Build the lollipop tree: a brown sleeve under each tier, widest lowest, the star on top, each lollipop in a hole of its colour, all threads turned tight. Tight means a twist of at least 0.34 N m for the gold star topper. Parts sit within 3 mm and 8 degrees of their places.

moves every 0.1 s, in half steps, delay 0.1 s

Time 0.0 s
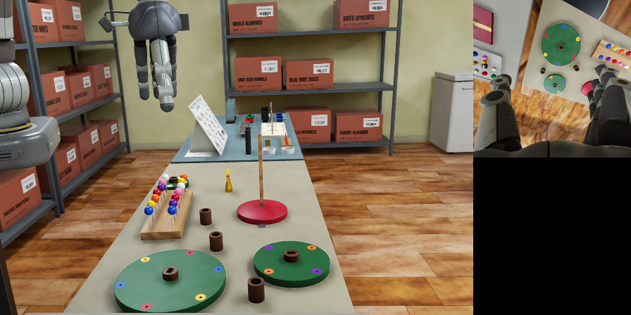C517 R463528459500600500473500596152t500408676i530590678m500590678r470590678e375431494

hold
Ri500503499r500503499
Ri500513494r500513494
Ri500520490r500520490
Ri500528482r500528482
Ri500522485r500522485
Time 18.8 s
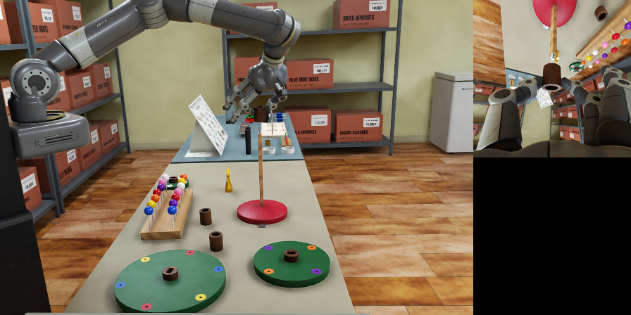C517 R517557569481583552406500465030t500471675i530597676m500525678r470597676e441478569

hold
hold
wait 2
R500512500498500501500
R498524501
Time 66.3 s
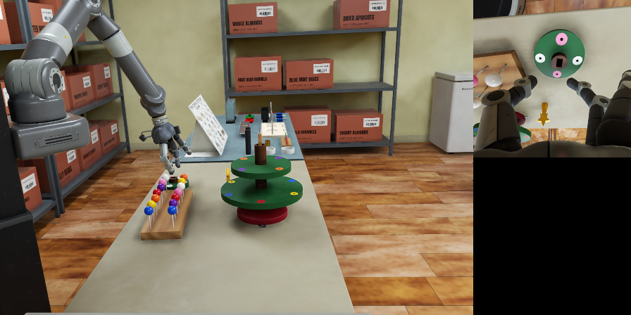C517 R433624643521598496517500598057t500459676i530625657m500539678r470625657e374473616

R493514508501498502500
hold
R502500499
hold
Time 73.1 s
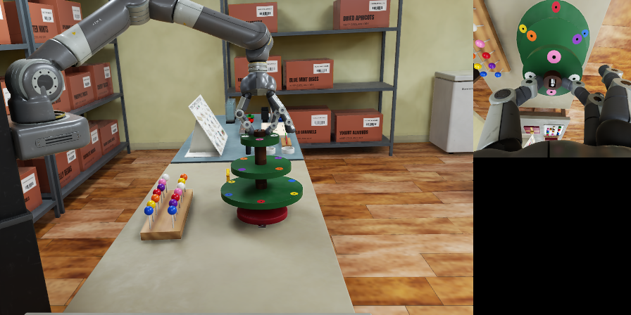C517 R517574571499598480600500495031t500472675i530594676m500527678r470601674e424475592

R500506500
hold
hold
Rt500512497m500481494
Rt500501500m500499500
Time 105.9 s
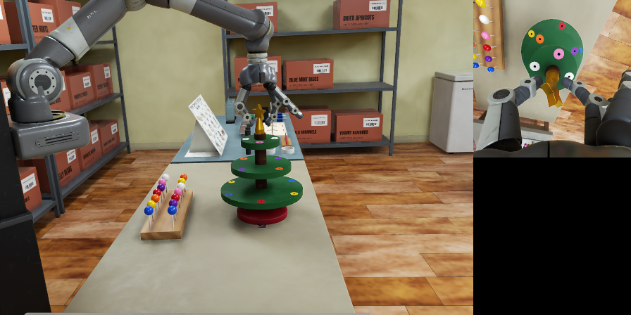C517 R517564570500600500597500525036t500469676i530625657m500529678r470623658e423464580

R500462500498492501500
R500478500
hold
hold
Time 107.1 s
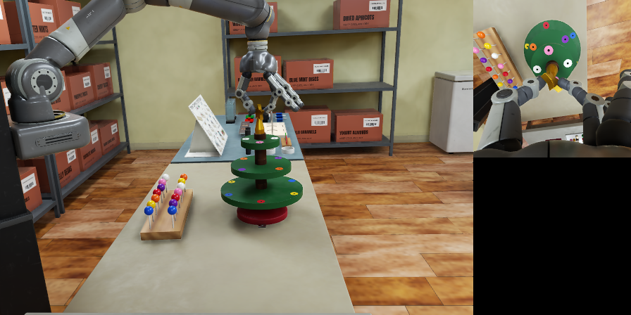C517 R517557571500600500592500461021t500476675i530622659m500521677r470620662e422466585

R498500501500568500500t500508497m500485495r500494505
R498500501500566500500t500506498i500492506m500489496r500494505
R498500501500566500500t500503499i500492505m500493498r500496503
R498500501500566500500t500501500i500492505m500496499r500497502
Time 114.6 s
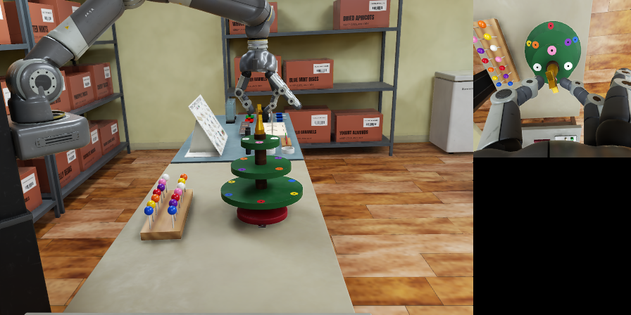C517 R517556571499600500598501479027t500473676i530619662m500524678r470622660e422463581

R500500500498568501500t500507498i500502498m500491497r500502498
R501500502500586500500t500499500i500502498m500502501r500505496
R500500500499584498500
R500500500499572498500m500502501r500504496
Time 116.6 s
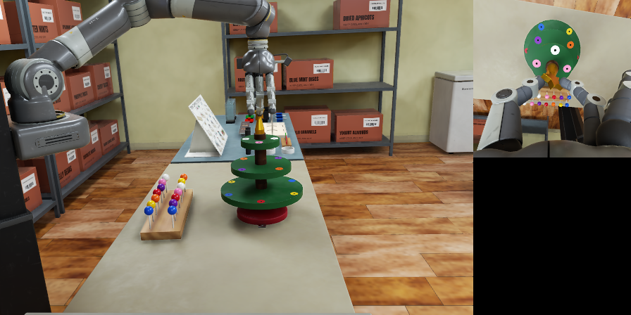C517 R517556571499600500499500400028t500474676i530625657m500525678r470625657e422476594

Rt500511496i500493506m500483494r500493506
Rt500513496i500493506m500480493r500493506
Ri500492506r500492506
Ri500492506m500480493r500492506
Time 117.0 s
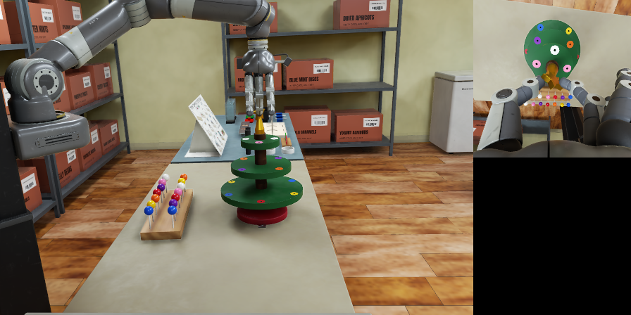C517 R517556571499600500499500400026t500474676i530618662m500524678r470618662e422476595

Ri500492506r500492506
R500500500500500500500t500507498i500498501m500489497r500498502e501506504
R500500500500486500500t500501500i500504497m500499500r500504497
R500496500500470500500t500498500m500502500
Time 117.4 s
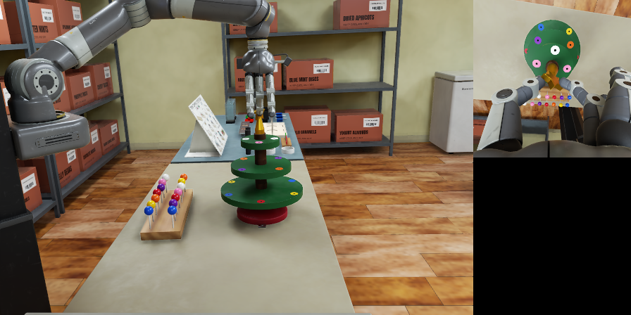C517 R517556571499600500503500400026t500475676i530611668m500524678r470612667e422477595

R500492500500458500500t500497500m500503500
R502482499500456500500t500495500m500504500
R499470498500464500500t500491500i500504497m500508500r500507494
R499462498500476500500i500506495r500508493
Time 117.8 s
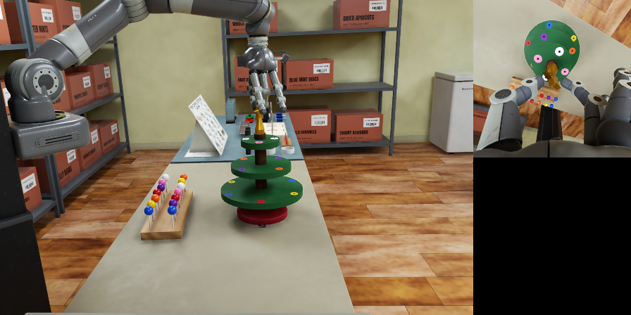C517 R517553571499600499533500406033t500471676i530616664m500527678r470613667e422472592

R500460500500486500500i500507494r500508493
R497466500500492500500t500497500r500506495
R492472496i500504497
R473486488500492500500
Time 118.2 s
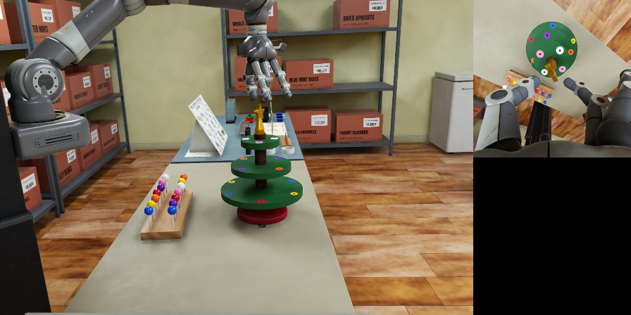C517 R516545570500600499543499410045t500465676i530623658m500533678r470615665e420468589

R442508474500476500500e455464504
R421530463500458500500r500506495
R413550459497444500500
R411564457497436500500
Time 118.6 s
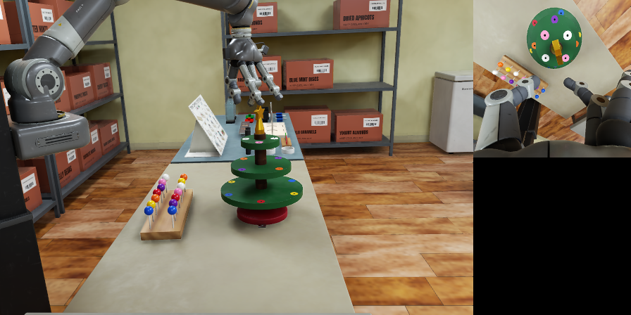C517 R503549564501600499564499423045t500465676i530625657m500533678r470617664e411459588

R413570459499434498500r500505496
R414574460499434498500r500505496
R414576460497434500500r500505496
R418578460499434498500r500504496
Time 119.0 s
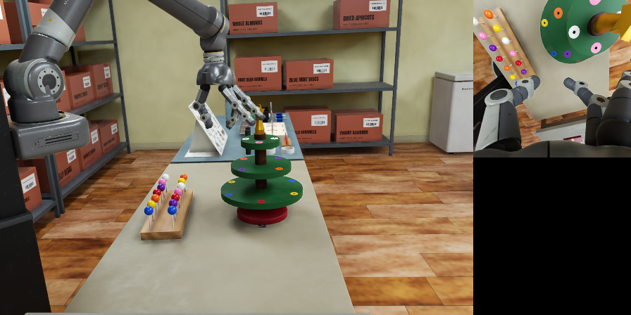C517 R483565555503600499593497465045t500465676i530625657m500533678r470621660e400448581

R422580462499436498500e494476456
R423580463499436498500r500503497e507484459
R426582466500436497500r500505496e520488454
R434578467500440497500e530496451
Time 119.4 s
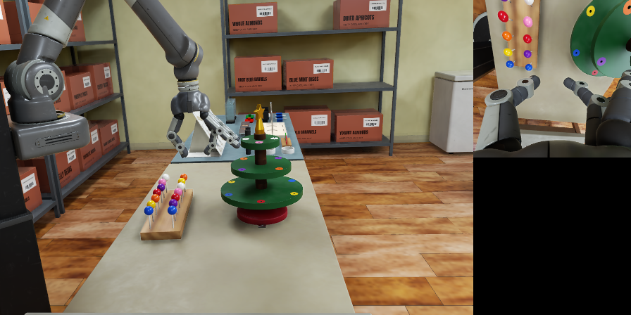C517 R466583547505600501599495515045t500464676i530625657m500533678r470621660e399442570

R446570473500448497500r500503497
R456562479500456500500
R460558481500460500500e548512460
R467556483502462499500e551516455
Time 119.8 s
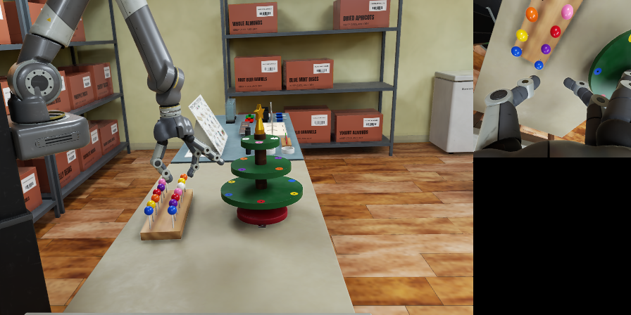C517 R454599541505600503586494551045t500464676i530625657m500533678r470625657e407442560

R471554485502464499500e552520450
R476552488502468499500e549524449
R484544492502474499500
R492530496502480499500
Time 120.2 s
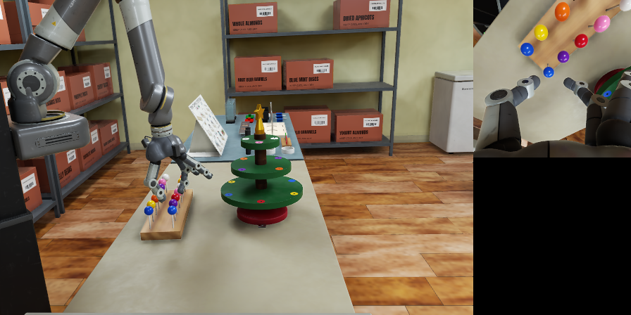C517 R448611538505600505569493572045t500464676i530625657m500533678r470625657e419447550

R499514498
R500504500500498500500
hold
hold
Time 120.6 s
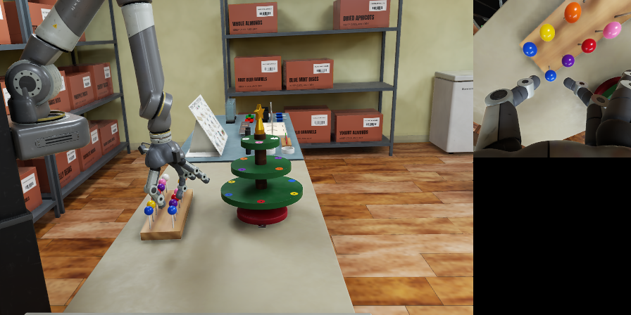C517 R447614538505600505564493576045t500464676i530625657m500533678r470625657e423449543

hold
R502510499t500505500m500495500
R502522499
R500530497t500505500m500495500
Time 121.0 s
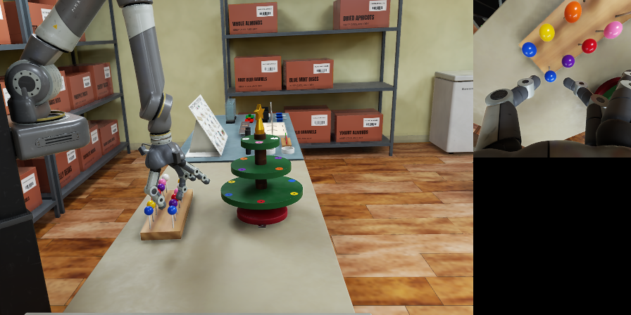C517 R448616538505600505564493576042t500466676i530625657m500531678r470625657e424450542

R500532497t500505500m500495500
R499528498t500505500m500495500
R500520500t500505500m500495500
R503512500t500505500m500495500
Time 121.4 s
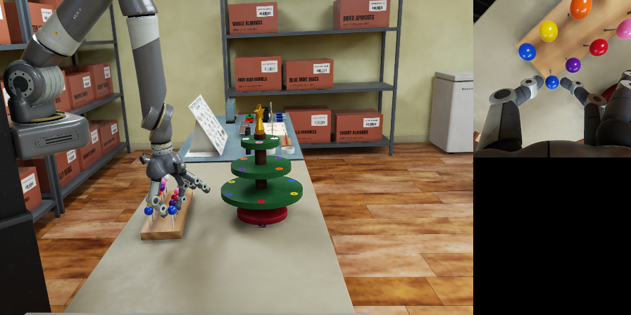C517 R447623537504600505564493576030t500472676i530625657m500525678r470625657e431455528

Rt500505500m500495500
Rt500505500m500495500
Rt500502499m500496498r500498501
R499492498t500503499i500496504m500492497r500493506
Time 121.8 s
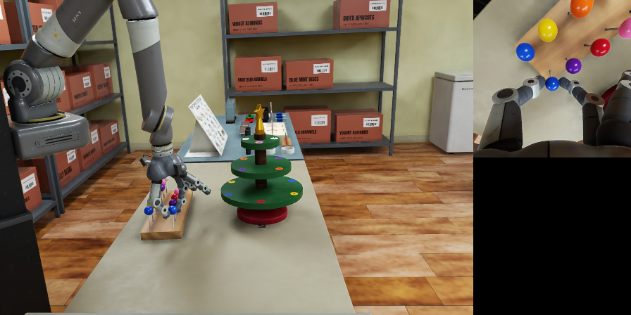C517 R448624537505600505564493576024t500475676i530625657m500523679r470625657e432457523

R502476499i500492507r500493506e481474573
R504462502500498500500t500506498i500491508m500491497r500492506e470464602
R512456509500492500500i500492506m500492498r500492506e463468597
R519458508500486500500i500494504r500492506e463474577
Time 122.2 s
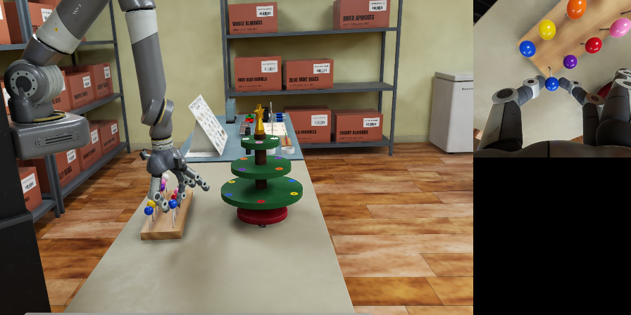C517 R449617538505600506563492577023t500475676i530617664m500522678r470616663e428453535

R530458510500478500500i500495503r500492505e465480565
R550450522499458498500i500494504r500492505e467482559
R568444533499440498500i500493505r500492505e468486547
R578444536499434498500i500493504r500493504e478492530
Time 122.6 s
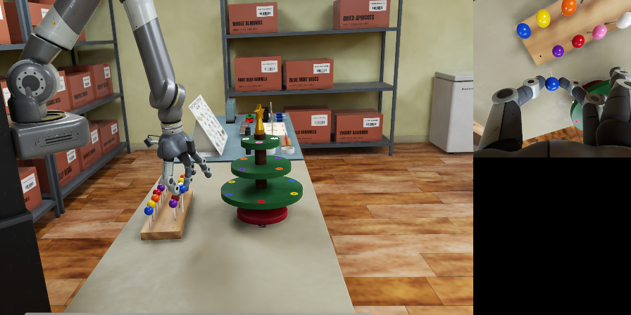C517 R458607542504600507541492591023t500475676i530609669m500522678r470607670e419447549

R581448536499432498500
R582452538500432497500i500499500r500496502
R583458539500432497500i500497501
R581466536502438499500
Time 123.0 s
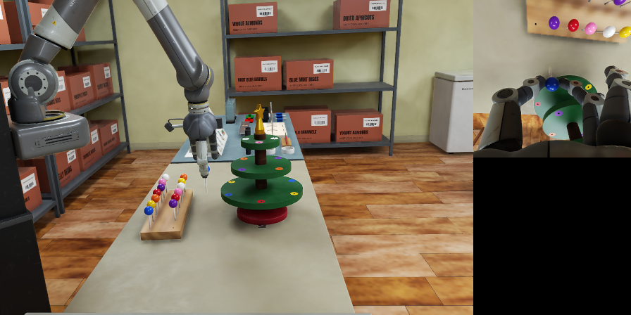C517 R476595550502600509489492599023t500476676i530604672m500522678r470601673e417446553

R572474531502448499500
R551486524502468499500
R531496517502488499500
R515500509
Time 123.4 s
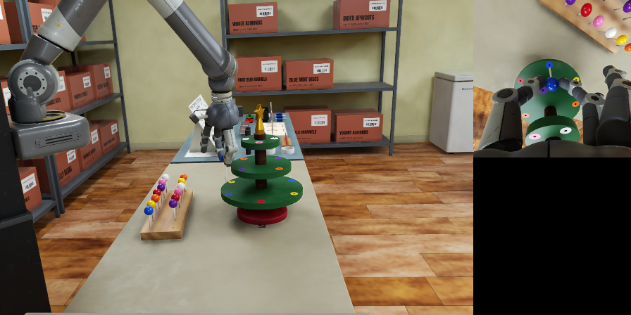C517 R489590556499600509457491590023t500476676i530601673m500522678r470600673e421450553

hold
hold
hold
hold
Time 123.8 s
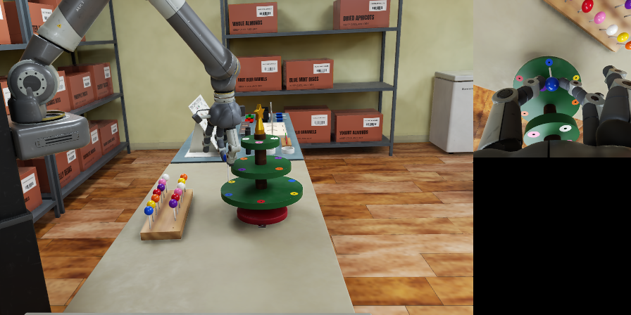C517 R490590557499600510457491590023t500476676i530601673m500522678r470600674e423450553

hold
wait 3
R499512498
R497528500500500497500
R497538500
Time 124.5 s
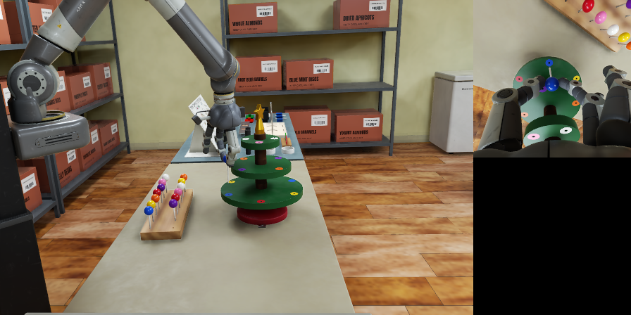C517 R490592557500600510457491590023t500476676i530601673m500522678r470600674e423451553

R499540498502500499500e521518504
R499534498
R500526500
R500518500
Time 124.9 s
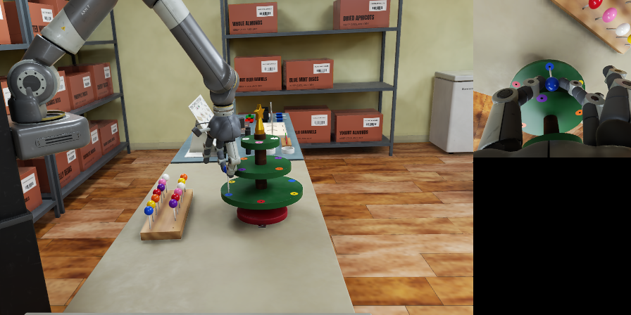C517 R490600557500599510457491590023t500476676i530601673m500522678r470600674e427454553

R498516501
R498516501
R500514500
R502508499
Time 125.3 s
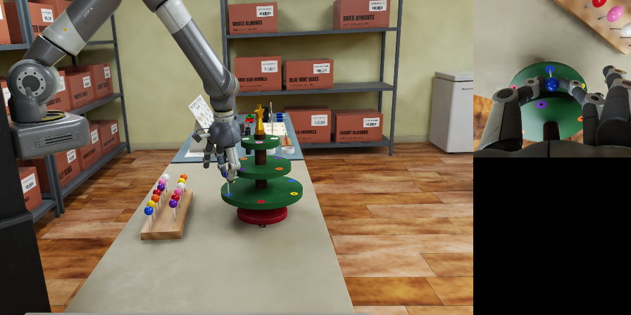C517 R490604557501599510457491590023t500476676i530601673m500522678r470600674e430457553

hold
hold
R504500502498500504500t500504499m500494498
R507502502496500511500t500501500m500498500
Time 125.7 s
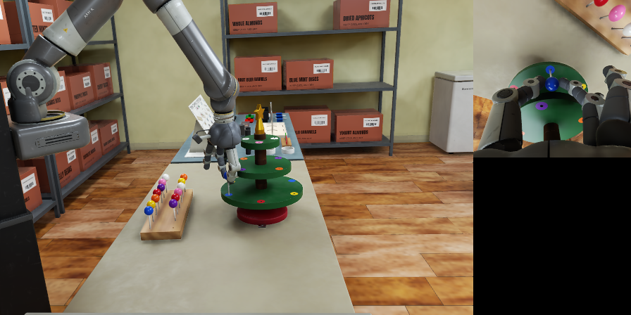C517 R490605557500599510457491590023t500476676i530601673m500522678r470600674e430457553

R507502502496500511500t500499500m500501500
R504500502498500507500t500498500m500502500
Rt500496500m500503500
R500498500t500495500m500504500
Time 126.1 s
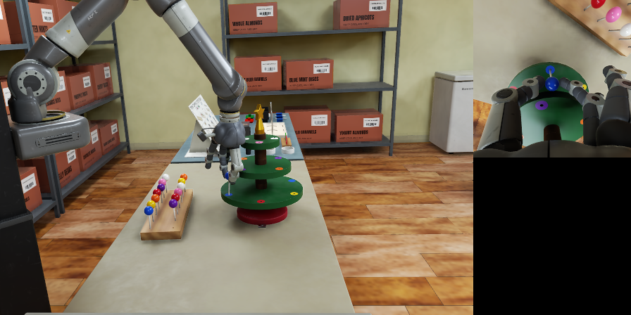C517 R491605557494599508458490590027t500474676i530601673m500524678r470600674e432460556

R503490500t500491500i500512493m500510500r500512493
R499482498i500517489r500516490
R486486495i500519488r500516490
R474494492i500512491r500513490
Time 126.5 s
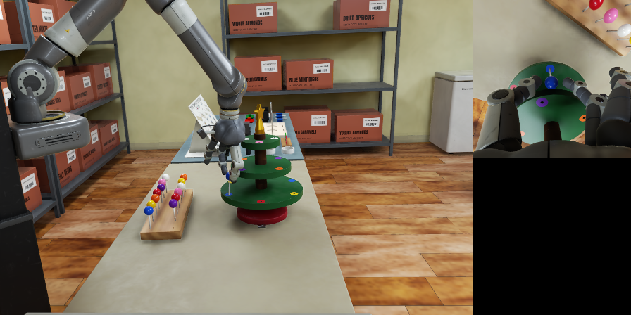C517 R491603557494599508458490590043t500466676i530613666m500532679r470612667e431459556

R447498488503494500500i500508494r500510492
R421502486504488502500i500505496
R402504485507482502500
R392508485509478505500e471470466
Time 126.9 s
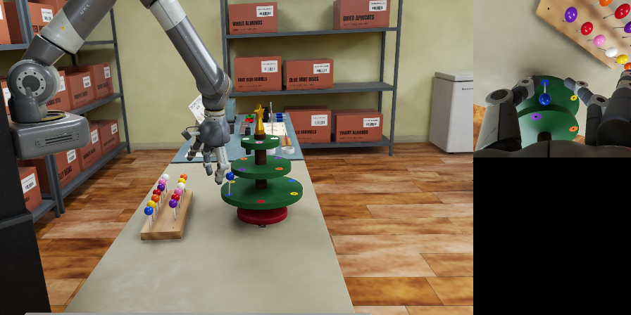C517 R477603554493599510452488587046t500465676i530624658m500534679r470623658e427454552

R388512486509476505500r500501499e477476467
R389514487509476505500
R391516486509476508500
R392522488509476508500
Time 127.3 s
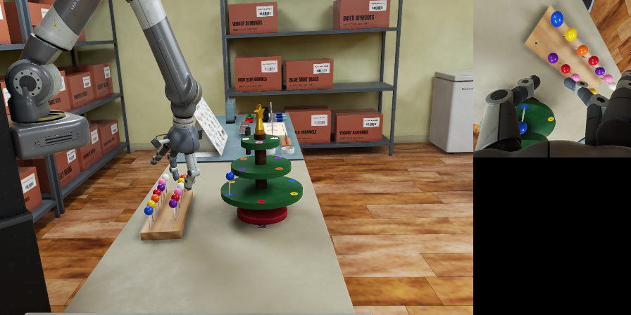C517 R452606551487598515437480576046t500465676i530625657m500534679r470624657e421448544

R404528491508478507500e508504451
R420530491505480506500e517514444
R448528495504486505500e523518452
R476522498502494503500e523520467
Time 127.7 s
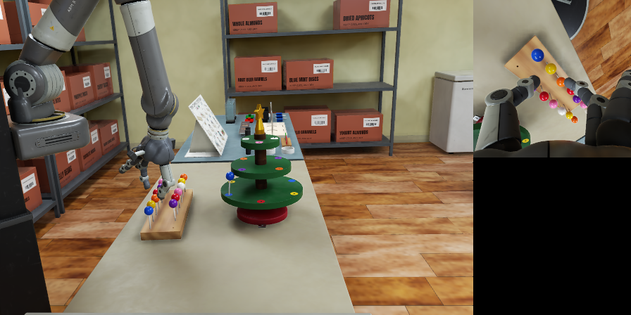C517 R432612549480597517427474563046t500465676i530625657m500534679r470624657e423448533

R490512500502498503500e515512483
Re506506495
R500500500500500500500
hold
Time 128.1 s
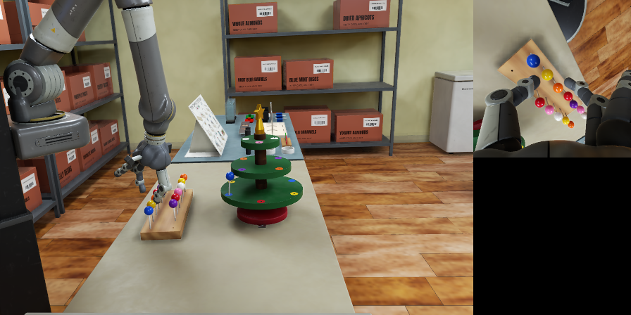C517 R430614549479596518426472561046t500465676i530625657m500534679r470624657e426451528

hold
R499512498t500505500m500494500
R499524498e522522486
R502534499t500505500m500494500e530532480
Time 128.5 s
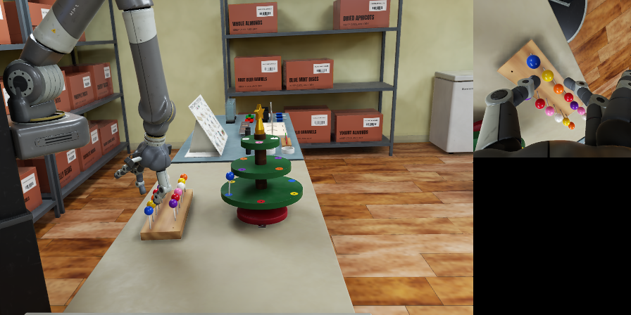C517 R430616549479596518426472561042t500466676i530625657m500532679r470624657e427452528

R502538499t500505500m500494500e533536480
R500530500t500505500m500494500e528530484
R501520502t500505500m500494500e517518489
Rt500505500m500494500e508510494
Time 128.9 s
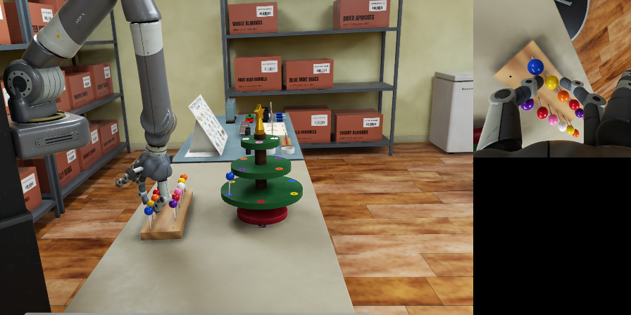C517 R430623549479596518426472561029t500472676i530625657m500525679r470624657e433459524

R500502500t500505500m500494500
Rt500501500m500498499
R497496500t500503499i500499501m500494498r500498502
R499478498t500504498i500494505m500491496r500493506
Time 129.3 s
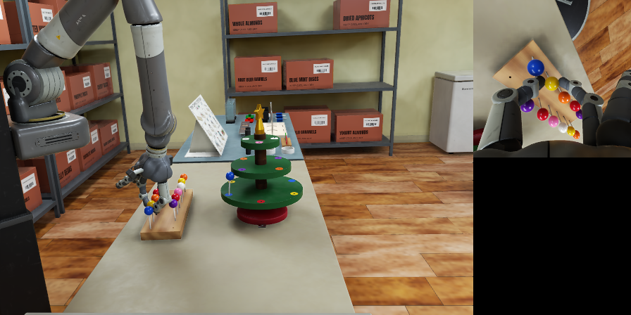C517 R430624549479596518426472561025t500474676i530625657m500522679r470624657e435460523

R500456500i500491507e461462495
R504440502500508500500t500506498i500492507m500491497r500492506
R511430507500520500500i500492506m500492498r500492506
R532422521498538501500i500492506r500492506
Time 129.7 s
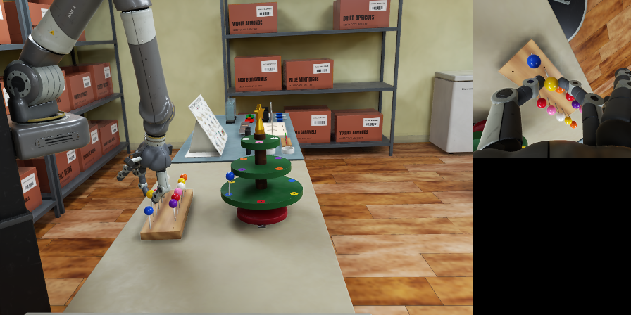C517 R431613549480596518429473565023t500474676i530617664m500521678r470616663e426452523

R554418537500554503500r500492505
R572428551500560503500i500494504r500492505
R581442559500562503500r500492505
R589456563500562500500r500492504
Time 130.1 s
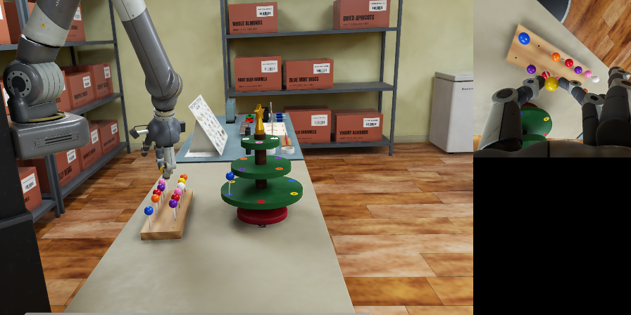C517 R443596558488596524461473588023t500475676i530608670m500521678r470607670e412441528

R592466563500560500500i500498501r500494503
R593474562500562500500
R596480562500562500500i500498501
R597486564500560500500i500497501
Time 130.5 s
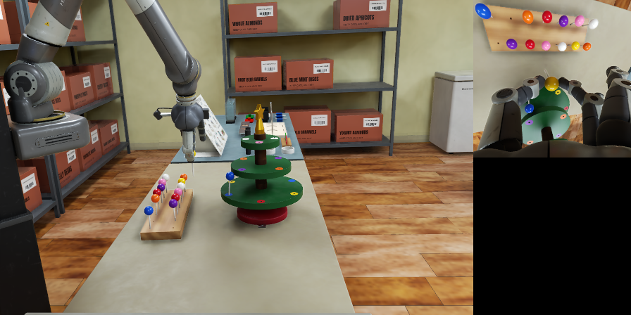C517 R464589572499596526507474596023t500475676i530606671m500521678r470600673e411441537

R598494561500560500500
R593502552502556499500i500497501
R582508540502548499500i500497502
R558512523502530499500
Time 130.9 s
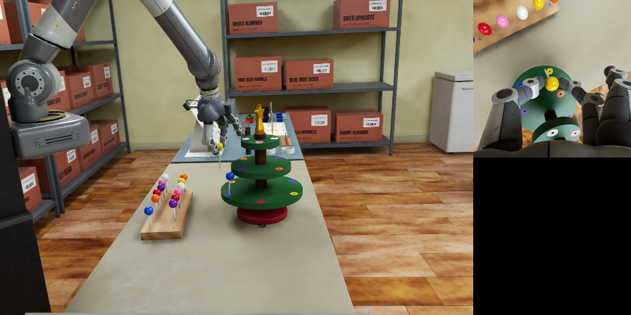C517 R485588585509596525548474584023t500475676i530602672m500521678r470600673e417445548

R535514509500512497500
R516510501
hold
hold
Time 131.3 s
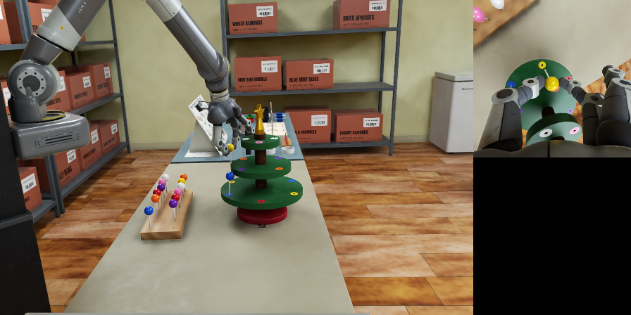C517 R492590587512596524556474579023t500475676i530600674m500521678r470600673e421449553

hold
hold
hold
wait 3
R500512500
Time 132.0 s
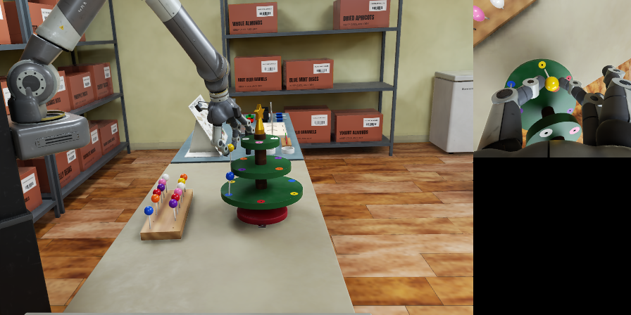C517 R492590587513596524555473579023t500475676i530600674m500521678r470600673e421449553

R498528501498500501500
R498538501
R501540502497500500500
R500532500e517518515
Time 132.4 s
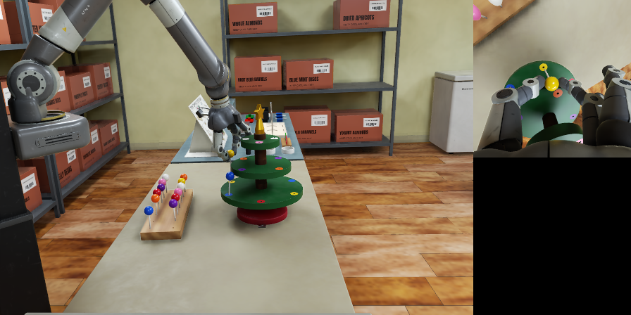C517 R492597587512597523555474579023t500475676i530600674m500521678r470600673e424452554

R498524501
R497520500
R500516497
R502514499
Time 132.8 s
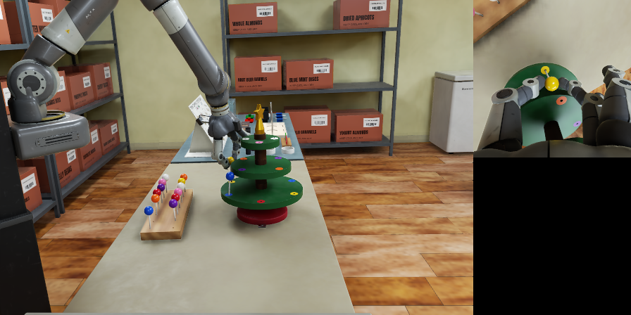C517 R492603587512597522555475579023t500475676i530600674m500521678r470600673e427455556

R500514500
R498510501
hold
hold
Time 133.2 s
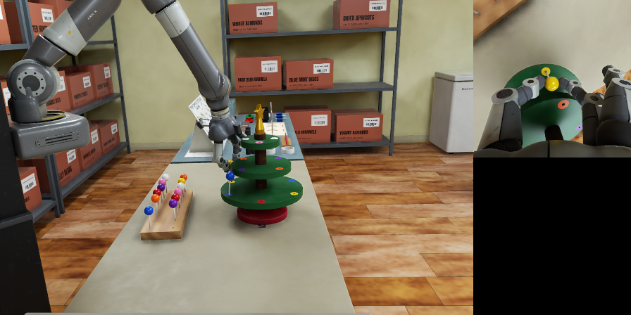C517 R492605587512597522555475579023t500475676i530600674m500521678r470600673e429457555

R503500498502500506500t500504499m500494498
R508500497505500509500t500501500m500498500
R509502495505500509500t500499500m500501500
R505502496503500508500t500498500m500502500
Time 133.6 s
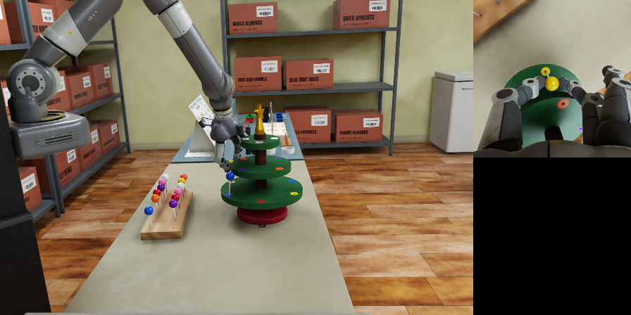C517 R493605587508597524556476579024t500474676i530600674m500522679r470600673e431458554

R502500499t500496500m500503500
R500498500t500495500m500504500
R499488498t500490500i500512493m500511500r500512493
R495480496t500493500i500516490r500518489
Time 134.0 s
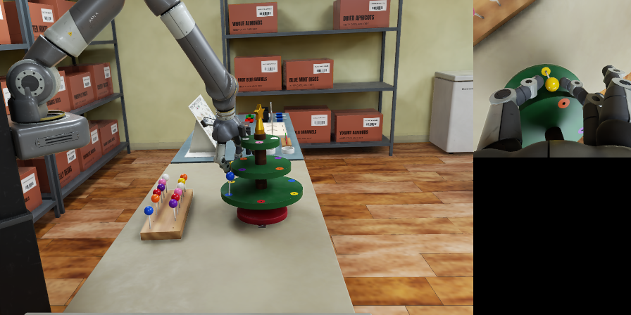C517 R493605586506597525557476579032t500470676i530600674m500525679r470600673e432459553

R486486501i500516490r500519487
R473496511500502500500i500512491r500513491
R450500521497508500500i500509492r500508494
R425502528493514501500i500505496r500505496
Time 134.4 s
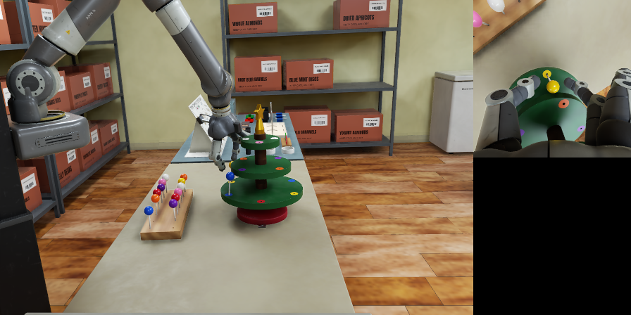C517 R489602587506597525558476578046t500465676i530618663m500534679r470621660e429456553

R408508531490522503500i500505496
R400512531487526503500i500503497
R398518531485528504500i500504496r500502498e443484564
R396522532486530505500i500503497e452494560
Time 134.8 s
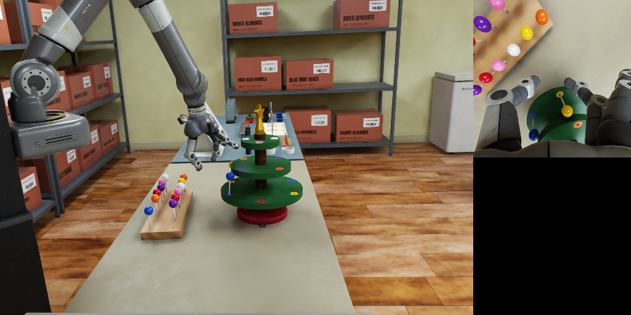C517 R468605594508598516571483568047t500464676i530621660m500534679r470623659e419451564

R406530529486528505500e457504566
R423534524488524504500e463514569
R449532516492518503500e477518556
R475526507495512504500
